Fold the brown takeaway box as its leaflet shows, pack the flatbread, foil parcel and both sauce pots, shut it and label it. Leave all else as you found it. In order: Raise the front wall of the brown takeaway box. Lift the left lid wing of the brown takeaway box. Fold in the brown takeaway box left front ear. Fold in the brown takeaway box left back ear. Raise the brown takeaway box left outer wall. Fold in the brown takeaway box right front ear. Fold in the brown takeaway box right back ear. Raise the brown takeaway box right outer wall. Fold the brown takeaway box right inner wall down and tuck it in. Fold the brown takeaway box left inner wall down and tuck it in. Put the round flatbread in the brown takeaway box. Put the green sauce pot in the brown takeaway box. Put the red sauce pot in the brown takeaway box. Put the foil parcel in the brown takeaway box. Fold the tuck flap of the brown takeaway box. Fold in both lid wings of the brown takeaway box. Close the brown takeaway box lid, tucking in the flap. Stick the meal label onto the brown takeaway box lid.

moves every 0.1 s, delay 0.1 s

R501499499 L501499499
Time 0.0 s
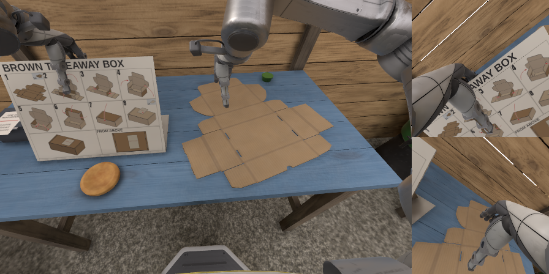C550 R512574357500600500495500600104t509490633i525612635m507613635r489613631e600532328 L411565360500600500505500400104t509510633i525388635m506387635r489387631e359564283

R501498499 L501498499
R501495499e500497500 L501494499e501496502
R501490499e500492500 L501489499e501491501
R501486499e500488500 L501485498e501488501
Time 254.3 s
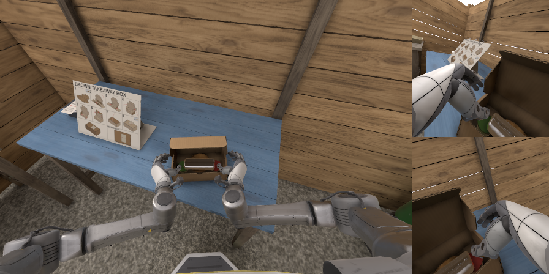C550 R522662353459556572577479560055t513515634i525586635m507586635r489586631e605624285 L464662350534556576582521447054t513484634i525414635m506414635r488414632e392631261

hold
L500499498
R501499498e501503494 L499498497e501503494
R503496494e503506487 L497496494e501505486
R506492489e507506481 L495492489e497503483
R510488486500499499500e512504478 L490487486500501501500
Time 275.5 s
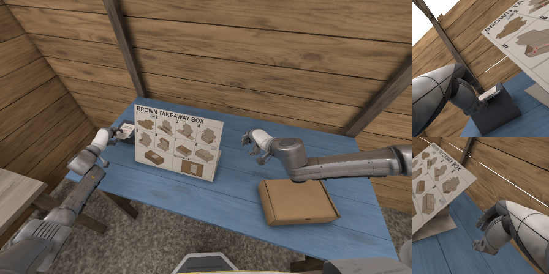C550 R546650360484596522471474592031t515527634i524574635m506574635r489575631e636572295 L388670396520567572482574436008t516467634i517433636m506453580r489457572e393629267

Lt501496500i501506500
Lt501496500i501506500
Lt501496500i501506500
Lt500499500
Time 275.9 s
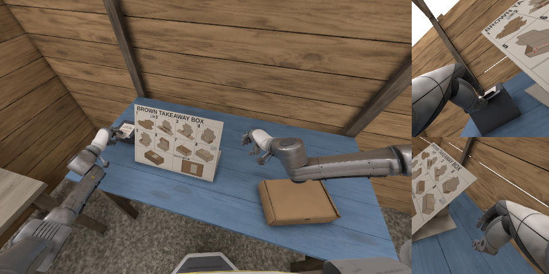C550 R546650360484596522471474592031t515527634i524574635m506574635r489575631e636572295 L388670396520567572482574436000t516463634i518440636m506453580r489457572e393629267

L501499499t500496499i500505498m500500499r500500499
Lt500493498i500506497m500500497r500500497
Lt500494498m500500496
Lt501492498i501505499r500500497
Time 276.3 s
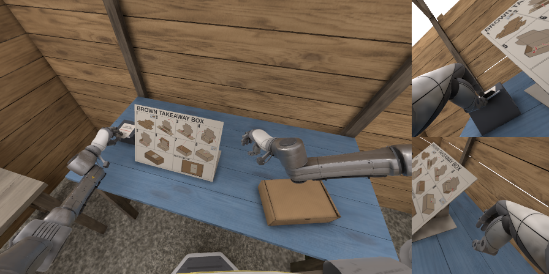C550 R546650360484596522471474592031t515527634i524574635m506574635r489575631e636572295 L388670396520567572482574436000t517461634i518446634m506453578r489457570e394629267

Lt501492498m500500497r500500497
L500497499t501493498m500500497r500500497
Lt501492498i501505498r500499497
L501498499t500492498i501507497m500499497
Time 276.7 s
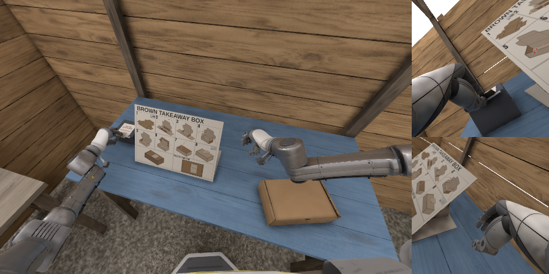C550 R546650360484596522471474592031t515527634i524574635m506574635r489575631e636572295 L388669396520567572482574436000t517460634i518446635m506453574r489456566e393629267

L501498499t500491498i501508497r500499498
L500498499t501490497i502510496m501500497r500499498
L500498499t501490497m501500497r500499497
Lt501490497i502511496
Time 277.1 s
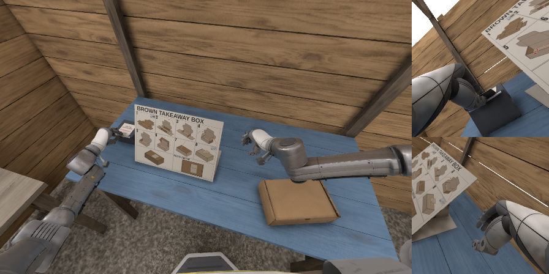C550 R546650360484596522471474592031t515527634i524574635m506574635r489575631e636572295 L388669396520567572482574436000t517459634i519446635m507453571r489455563e393629266

Lt501490497m500499498r500499498
L501498499t501490497
Lt501489497r500499499
Lt501489496i501510496m500500499
hold
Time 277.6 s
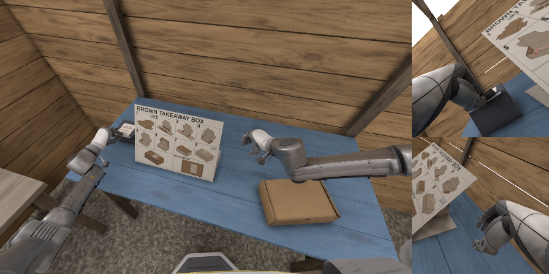C550 R546650360484596522471474592031t515527634i524574635m506574635r489575631e636572295 L388669396520567572482574436000t517459634i519447635m507452568r489454561e393629266

hold
L501495499
L501491499
L501486500
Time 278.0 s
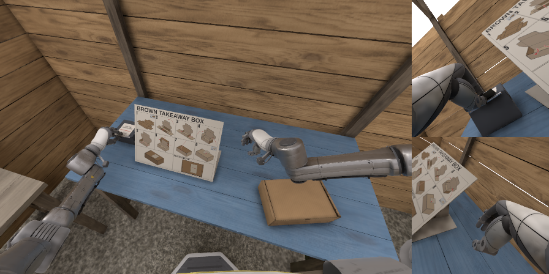C550 R546650360484596522471474592031t515527634i524574635m506574635r489575631e636572295 L388668396520567572482574436000t517459634i519447635m507452568r489453560e393629266

L501482501
L501478502
L501478504
L501477505
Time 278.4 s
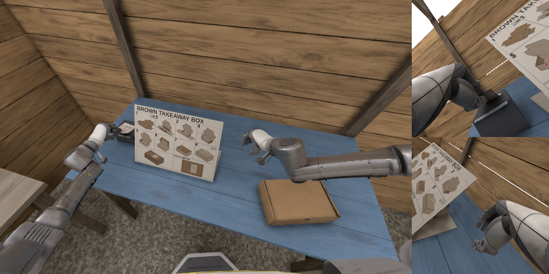C550 R546650360484596522471474592031t515527634i524574635m506574635r489575631e636572295 L388661397520567572482574436000t517459634i519447635m507452568r489453560e389627264

L502477504
L501476500
L501474497
L502471491
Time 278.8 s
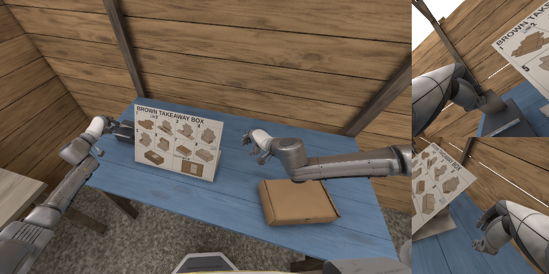C550 R546650360484596522471474592031t515527634i524574635m506574635r489575631e636572295 L389652399520567571482574435000t517459634i519447635m507452568r489453560e384624264

L503467486500499500500
L505462480
L506459475500499500500
L507458473499498500500
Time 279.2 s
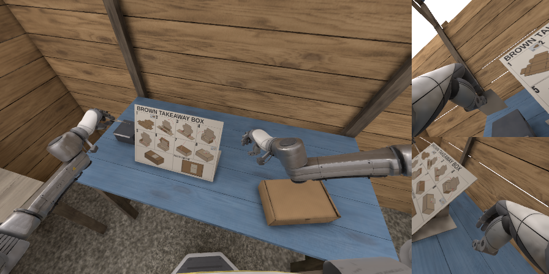C550 R546650360484596522471474592031t515527634i524574635m506574635r489575631e636572295 L390637394519567571482574435000t517459634i519447635m507452568r489453560e375619256

L507457473
L507459475500499500500
L506464477500499500500
L505474483499499499500
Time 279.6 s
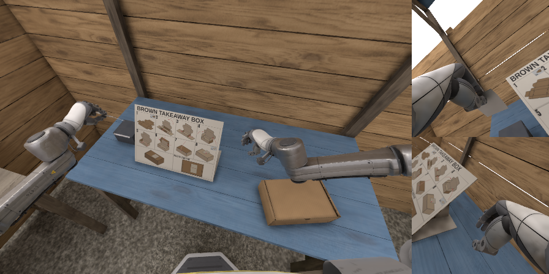C550 R546650361484596522471474592031t515527634i524574635m506574635r489575631e636572296 L393619383516568571484573434000t517459634i519447635m507452568r489453560e363608246

L503482489e488482496
L502491494500500500500
hold
L500499499
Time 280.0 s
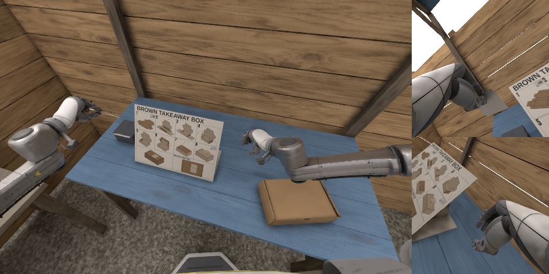C550 R546650361484596522471474592031t515527634i524574635m506574635r489575631e636572296 L394611377516569571485572433000t517459634i519447635m507452568r489453560e358600242

hold
hold
B498496500
B495489501
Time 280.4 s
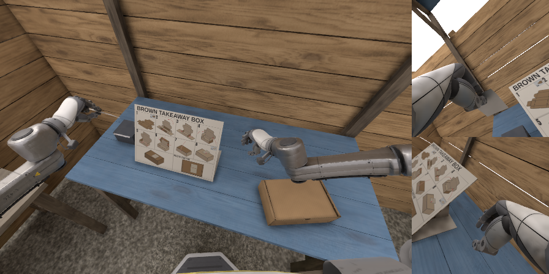C550 R546650361484596522471474592031t515527634i524574635m506574635r489575631e636572296 L394611377516569571485572433000t517459634i519447635m507452568r489453560e358600242

B491480501
B487472501
B483465502
L504497498 B481458502
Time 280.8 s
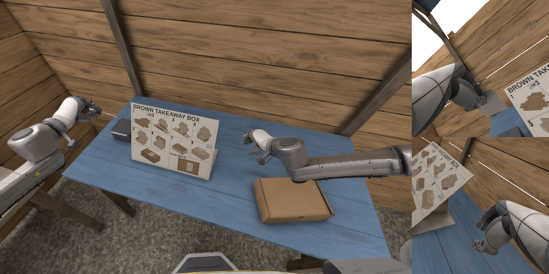C550 R547650360484596522471474592031t515527634i524574635m506574635r489575631e638571295 L395612377516569571485572433000t517459634i519447635m507452568r489453560e359600241

B478452502
B476447503
B474444503
B472440503
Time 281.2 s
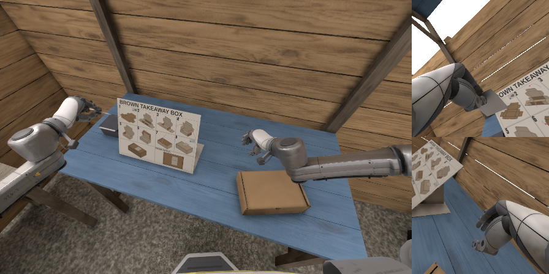C550 R546650360484596522471474592031t515527634i524574635m506574635r489575631e637572295 L394611377516569571485573433000t517459634i519447635m507452568r489453560e358600242

B471438503
B471437503
B471438503
B472439503
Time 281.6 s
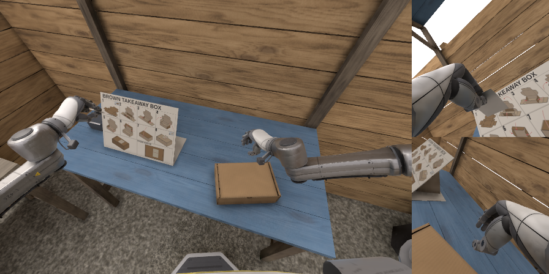C550 R546650361484596522471474592031t515527634i524574635m506574635r489575631e636572296 L394611377516569571485573433000t517459634i519447635m507452568r489453560e358600242

B473441503
B474444503
B476449502
B479455502
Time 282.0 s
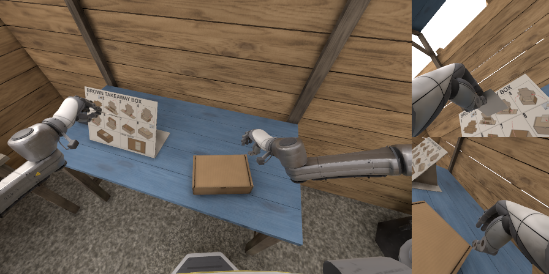C550 R546650361484596522471474592031t515527634i524574635m506574635r489575631e636572296 L394611378516569571485572433000t517459634i519447635m507452568r489453560e357600242

B482461502
B485467502
B488474501
B492482501
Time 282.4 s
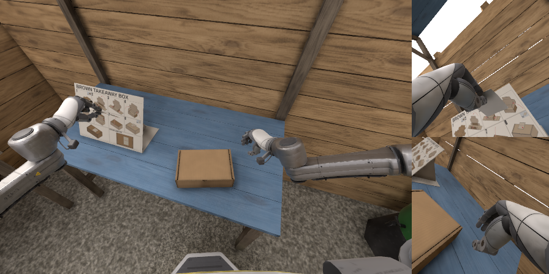C550 R545650361484596522471474592031t515527634i524574635m506574635r489575631e635572296 L394611378516569571485573433000t517459634i519447635m507452568r489453560e357600242

B496491500
hold
hold
hold
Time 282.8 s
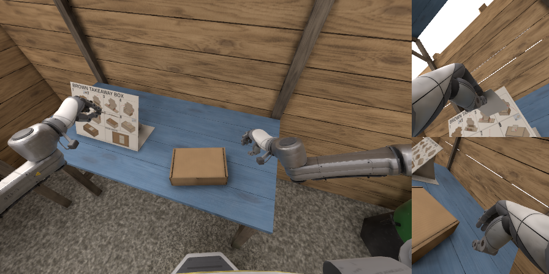C550 R545650361484596522471474592031t515527634i524574635m506574635r489575631e635572296 L394611378516569571485573433000t517459634i519447635m507452568r489453560e357600242

hold
hold
hold
hold
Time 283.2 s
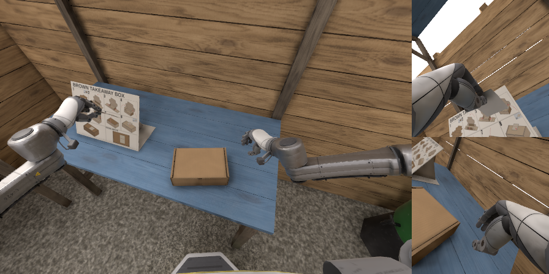C550 R546650361484596522471474592031t515527634i524574635m506574635r489575631e636572296 L394611377516569571485573433000t517459634i519447635m507452568r489453560e358600242

hold
hold
hold
L508501497
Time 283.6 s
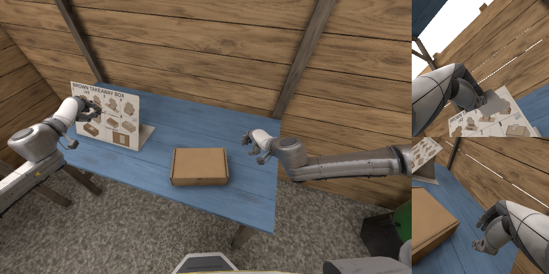C550 R546650361484596522471474592031t515527634i524574635m506574635r489575631e636572295 L394611377516569571485573433000t517459634i519447635m507452568r489453560e358600242

L518504495500499500500
L530508493500498500500
L540512492500497500500
L548514490500496500500
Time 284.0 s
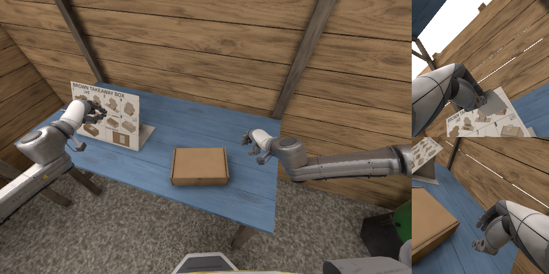C550 R546650361484596522471474592031t515527634i524574635m506574635r489575631e636572296 L399613376515569571486572433000t517459634i519447635m507452568r489453560e360603242

L551514489500496501500e519524510
L551515489499497501500
L550515489499497500500
L550515490500497500500
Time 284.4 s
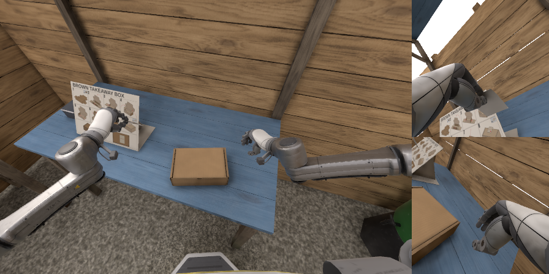C550 R546650361484596522471474592031t515527634i524574635m506574635r489575631e636572296 L422620372510569571490572431000t517459634i519447635m507452568r489453560e368614245

L550515490500497500500e535531510
L551516489499496500500e537529510
L550516489499496500500e540528509
L550515490500497500500e543526507
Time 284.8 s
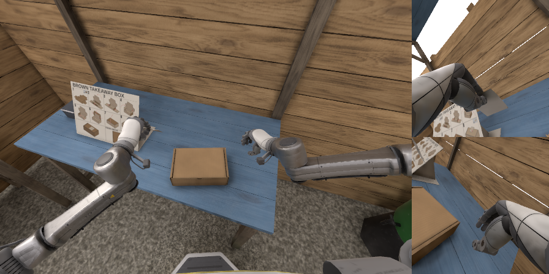C550 R546650361484596522471474592031t515527634i524574635m506574635r489575631e636572296 L441626369507570571493572431000t517459634i519447635m507452568r489453560e383628249

L550516490500498500500e544524505
L550516490499498500500e545522504
L549517490499498500500t502491497i501511495e546519503
L549516490500498500500e545516502
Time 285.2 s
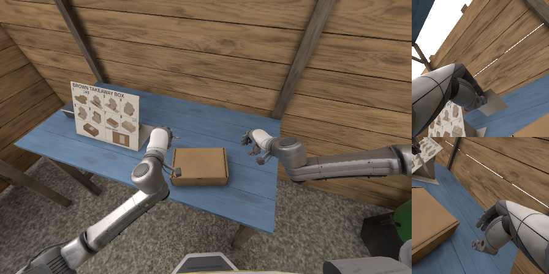C550 R546650361484596522471474592031t515527634i524574635m506574635r489575631e636572296 L463634364503570571496571430000t517459634i519447635m507452568r489453560e403639251

L549516490500497499500e545513502
L547515491500497499500e543509502
L542514492499498500500e538506502
L531511493499499500500e528504502
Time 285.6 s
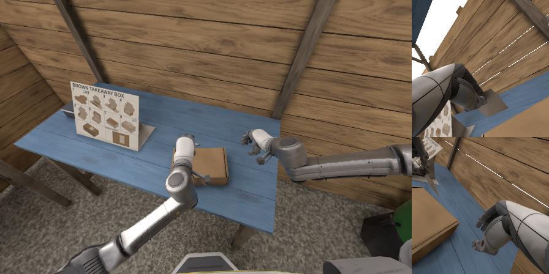C550 R546650361484596522471474592031t515527634i524574635m506574635r489575631e635572296 L487642360500570571500571430000t517459634i518447635m507452568r489453560e422645251

L520507495e518502502
L509503497e508501502
hold
hold
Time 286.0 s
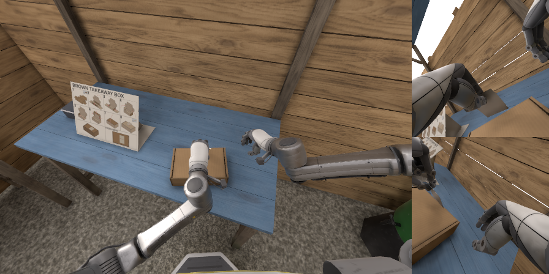C550 R545650361484596522471474592031t515527634i524574635m506574635r489575631e635572296 L497646358498571571501571429000t517459634i518447635m507452568r489453560e431646251

L499499499500500500500
R499499499500499500500 L499501498
R493500499499492498500 L499510496
R487502500498485497500 L499520493
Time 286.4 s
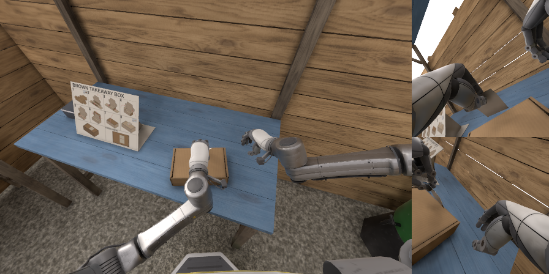C550 R545650361484596522470474592031t515527634i524574635m506574635r489575631e635572296 L497646358499571571501571429000t517459634i518447635m507452568r489453560e431646251

R485502501498482497500 L499523490
R485502501498482497500 L498522487
R485502500498482496500 L499520486
R485502500498481496500 L499520486
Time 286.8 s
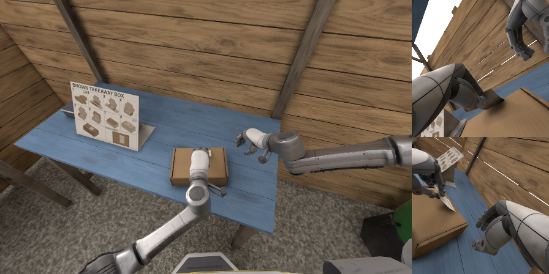C550 R540651361484598515447479582031t515527634i524574635m506574635r489575631e633568300 L497655354499571571501571429000t517459634i518447635m507452568r489453560e430647247

R485501501498481497500 L499519486e494500494
R485502501498482497500 L499517488
R485502501498482496500 L499513492
R484502501498482496500 L499508494
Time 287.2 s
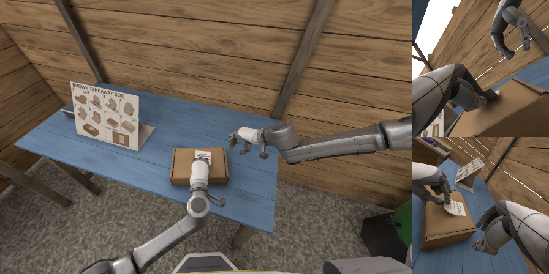C550 R534653361486599508425484564031t515527634i524574635m506574635r489575631e627562309 L497664349498571571501571429000t517459634i518447635m507452568r489453560e427647243

R484502501497482497500 L499503496
R484502500497482497500
R485502500498482496500
R485502500498482496500
